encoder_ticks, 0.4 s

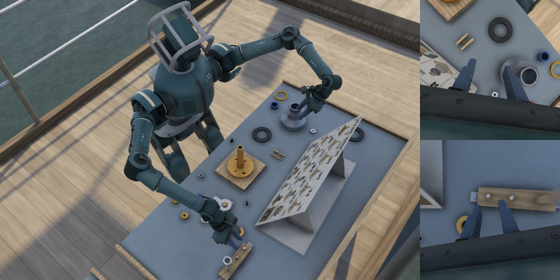R joints 104 43 -125 74 -73 40 1, 645 -291 73, 46 19 -87, 40 -92 1, 30. L joints 121 48 -127 76 -41 98 -117, 454 293 207, -37 -33 -87, -68 74 1, 48. Torso joints 372. Base. Camera 1083 -711 1458, -50 39 -78, 67 74 -7
3231,2538,629,2884,1213,2501,2063,30,3430,2592,608,2913,1585,3163,720,48,372,0,0,2048

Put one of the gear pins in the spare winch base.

3179,2501,644,2825,1227,2484,2041,30,3430,2592,608,2914,1585,3163,721,48,371,0,0,2048
